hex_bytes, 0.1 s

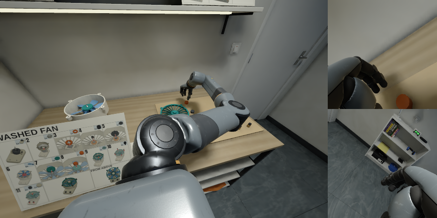R 438 285 -252, 0 100 0, 97 0 25, 96, tips 17 -13 122, 29 106 123, 6 107 125, -18 107 121. L 173 469 724, 0 100 -1, 38 -1 -93, 44, tips 17 -16 124, 26 -77 125, 6 -77 124, -13 -40 67. Base. Head 76 40. Camera 552, 0 64 77, 100 0 0

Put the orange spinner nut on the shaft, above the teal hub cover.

8008008008008008000008008008008008008008008008008008008008297FA8328008008008B8800800800800800800800800800800800800800800800800800
